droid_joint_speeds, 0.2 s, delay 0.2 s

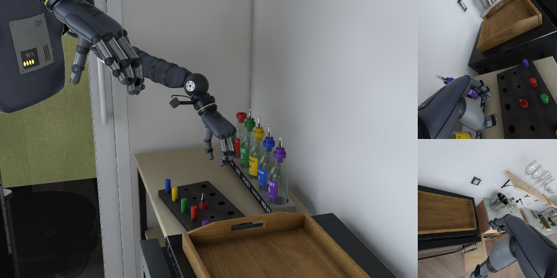R joints -7 133 23 126 101 -51 57, 456 -255 566, 0 0 -100, 100 0 0, 96, tips 15 -12 123, 21 106 124, 4 106 125, -13 107 122, -28 104 102. L joints -21 57 2 105 66 -44 -20, 412 400 158, 0 0 -100, -90 43 0, 37, tips 15 -21 124, 24 -73 126, 6 -73 125, -10 -41 66, -21 -39 59. Torso joints 898. Base. Camera 938 -1048 819, -33 87 -36, 93 36 0

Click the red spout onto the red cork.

[0.00, 0.00, 0.00, 0.00, 0.00, 0.00, 0.00, 0.00, 0.000, 0.000, 0.000, 0.000, 0.000, 0.000, 0.000, 0.000, 0.000, 0.000, 0.000, 0.000, 0.000, 0.000, 0.000, 0.21, -0.18, -0.40, -0.25, 0.10, 0.07, -0.59, 0.62, 0.000, 0.000, 0.000, 0.000, 0.000, 0.000, 0.000, 0.000, 0.000, 0.000, 0.000, 0.000, 0.000, 0.000, 0.000, 0.000, 0.000, 0.000, 0.00]
